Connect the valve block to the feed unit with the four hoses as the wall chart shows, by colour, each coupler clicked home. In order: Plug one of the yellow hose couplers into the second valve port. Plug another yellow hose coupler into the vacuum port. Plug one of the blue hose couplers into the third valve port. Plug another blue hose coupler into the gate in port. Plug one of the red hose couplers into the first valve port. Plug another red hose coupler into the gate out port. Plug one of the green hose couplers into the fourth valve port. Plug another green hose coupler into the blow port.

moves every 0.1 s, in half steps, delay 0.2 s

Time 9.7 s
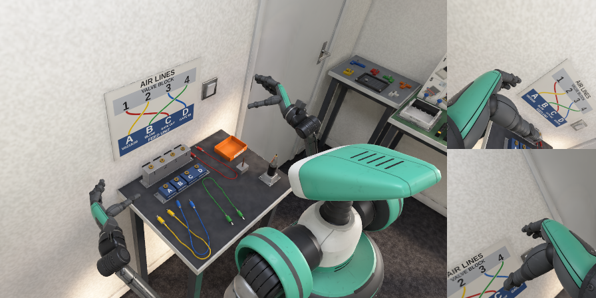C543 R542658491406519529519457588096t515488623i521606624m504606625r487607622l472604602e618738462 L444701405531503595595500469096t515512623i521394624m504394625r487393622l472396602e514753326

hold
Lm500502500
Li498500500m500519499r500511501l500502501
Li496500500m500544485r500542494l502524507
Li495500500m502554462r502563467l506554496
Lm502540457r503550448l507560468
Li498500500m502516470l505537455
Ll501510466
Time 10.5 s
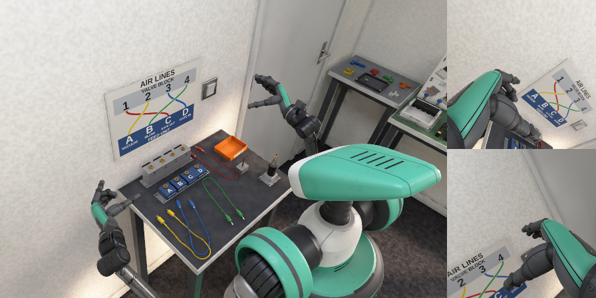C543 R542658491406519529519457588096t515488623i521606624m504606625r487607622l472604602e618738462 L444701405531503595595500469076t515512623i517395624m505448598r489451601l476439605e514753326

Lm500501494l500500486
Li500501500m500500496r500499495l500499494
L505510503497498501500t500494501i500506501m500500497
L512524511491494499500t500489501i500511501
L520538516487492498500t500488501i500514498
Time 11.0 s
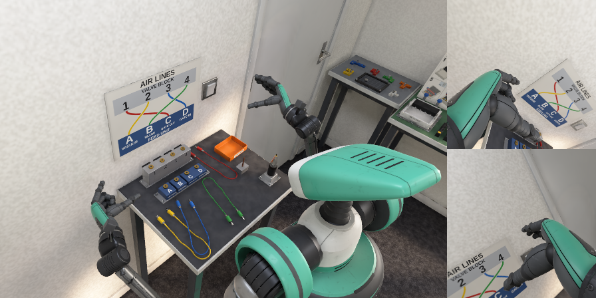C543 R542658491406519529519457588096t515488623i521606624m504606625r487607622l472604602e618738462 L444701405531503595595500469071t515512623i515396624m506456575r490460568l479461561e514753326

L524544519482490498500t500489499i500514492
L526550522477486499500t500489493i500514484
L528554526471482497500t500487485i500511486
L531556526468480497500t500490484i501510491
L529554525466480496500t501492489i501503497
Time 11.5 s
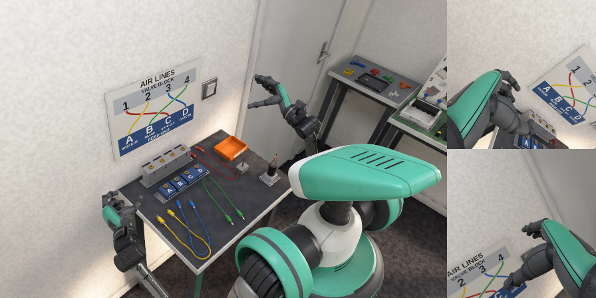C543 R542658491406519529519457588096t515488623i521606624m504606625r487607622l472604602e618738462 L449712410522518596597495478039t515492620i516420613m506456575r490460566l479461560e519754323

L527552524465480498500i500503499
L527548524465478498500
L526548522463478497500i500501500
L525546524463478497500t500494499i501505499m500500498r500500498l500500499
L523544523463478497500t500498500i500501500m500500499r499500500
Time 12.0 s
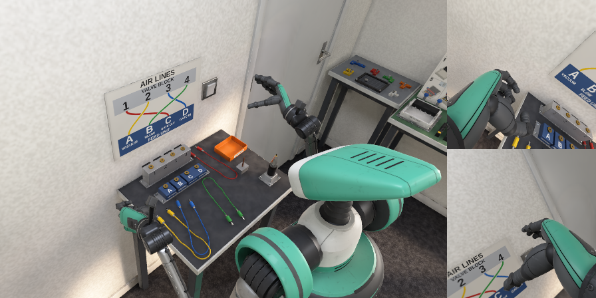C543 R542658491406519529519457588096t515488623i521606624m504606625r487607622l472604602e618738462 L456727416506545589599489499025t516482606i517427607m506456575r490460566l479461560e523756322

L523544523466478496500t500497500i500503500r500499500
L523546523466480496500t500500501i499498501m500500501r500500501
L525550524463480497500l501500501
L526552525463478497500t500501500i500498500
L527554528466478496500
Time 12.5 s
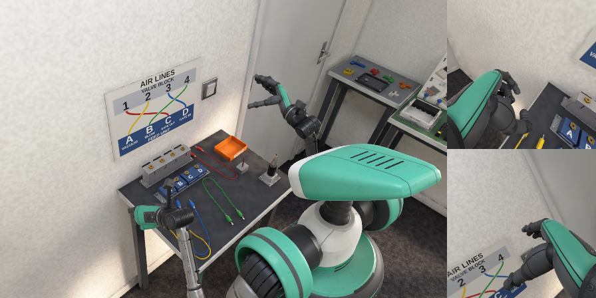C543 R542658491406519529519457588096t515488623i521606624m504606625r487607622l472604602e618738462 L461740421493570571597489521021t516478607i517429608m506456574r490460566l478461559e519756330

L527556528466480496500
L527560528466480496500
L524558526472484498500
L520554521479488498500
L513550513485490497500
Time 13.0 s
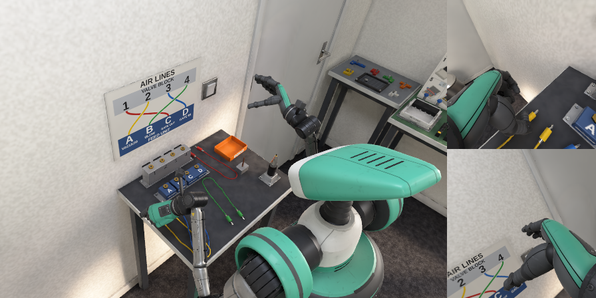C543 R542658491406519529519457588096t515488623i521606624m504606625r487607622l472604602e618738462 L468755428484588545591496541022t516479606i517428607m506456574r490460566l479461560e517756343

L509546508489492498500
L504532505493496500500
L503516502
hold
hold
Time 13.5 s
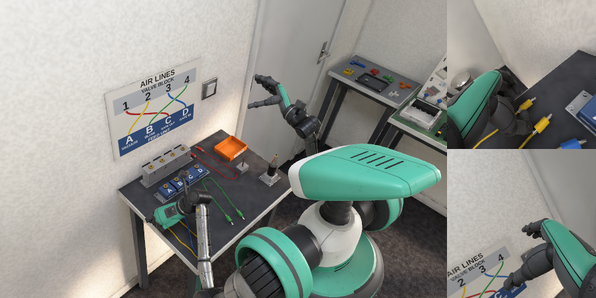C543 R542658491406519529519457588096t515488623i521606624m504606625r487607622l472604602e618738462 L471766430482592534588500547022t516479606i517428607m506456574r490460566l479461560e519756349

L500500500500502500500t500499500
L500506500499516497500t501496500i500502500
L500516500499528497500t501494499i501505499m500500499r500500499l500500499e489498463
L500524500499528497500t500499500i500502500m500501500r500499500
L500528500500518500500t500499499i500503499r500500499
L500524500t501491497i502510497m500500498r500500498l500500498
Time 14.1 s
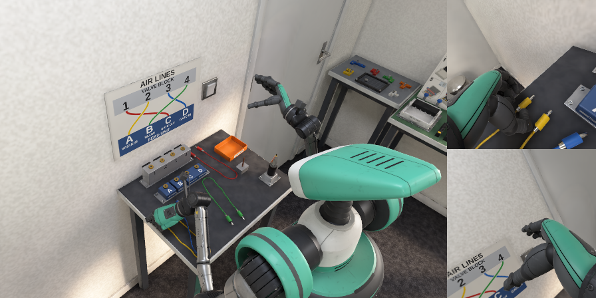C543 R542659491406519529519457588096t515488623i521606624m504606625r487607622l472604602e619738462 L471768430486593535593499538017t517475606i517430607m506456574r490460566l479461560e518756345

L502518501500500500500t500499500i500501501m500499500r500500501l500500501
L502508501500482500500t501495499i501505499m500500499r500500499l500500499
L504502501500466500500t500504502i499496502m500500501r500500501l500500501
L505500503500458500500m500500501
L505500503500456500500
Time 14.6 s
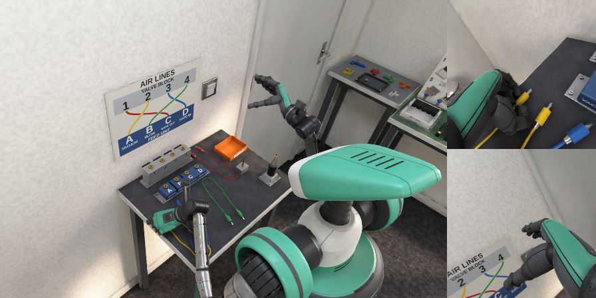C543 R542658491406519529519457588096t515488623i521606624m504606625r487607622l472604602e619738462 L471773430488593535594499535010t517471605i518435607m506456573r490460566l479461559e519757343

L503502502500454500500t499503501
L503502502500458500500
L502502501500472500500i499499500
hold
L500502500
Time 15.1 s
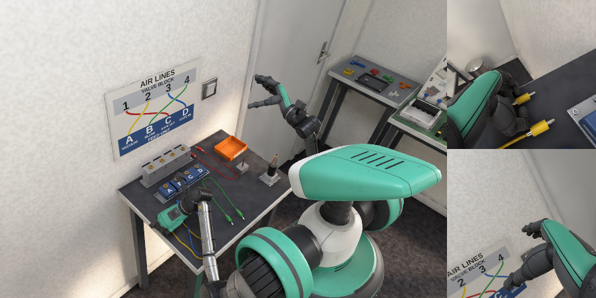C543 R542658491406519529519457588096t515488623i521606624m504606625r487607622l472604602e619738462 L472773431476593529574499567014t517473606i518433608m506456574r490460566l478461559e524757356

hold
Lt500499501i500502501
L497502498t501496500i501505500e492498494
L495502497
Lt500496500i500505500
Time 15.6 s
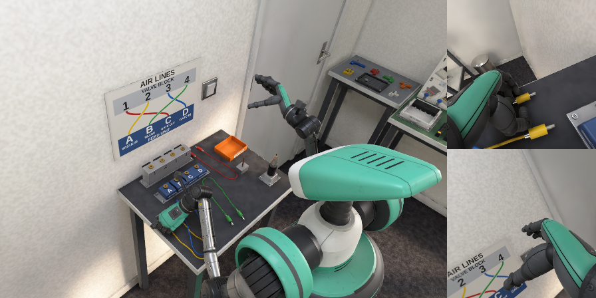C543 R542658491406519529519457588096t515488623i521606624m504606625r487607622l472604602e619738462 L472773431474593528571499571013t517473606i517433608m506456574r490460566l478461559e524756358

Li500505500
Li500505500
Lt500498500i501505500
Lt500497500i501505500
Lt500501500i500501500
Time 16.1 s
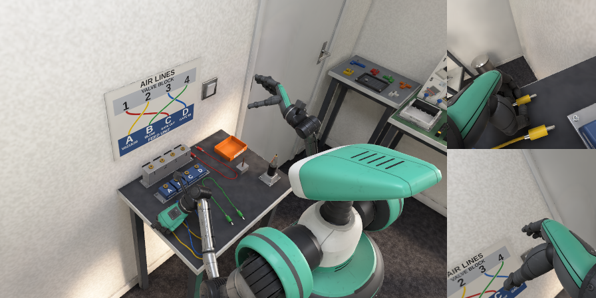C543 R542658491406519529519457588096t515488623i521606624m504606625r487607622l472604602e619738462 L471773430474593527571499571005t518468606i518441608m506456574r490460566l478461559e523756357

Lt501492496i501507495m500500498r500500499l501500499
Lt502484491i503514490m500500497r500500497l501500497
L501498498t502478488i504519487m500500497
L501482498t501484492i503515491m500500497r500500497l501500497
L502458501499502502500t501488494i502513494m500500497r500500497
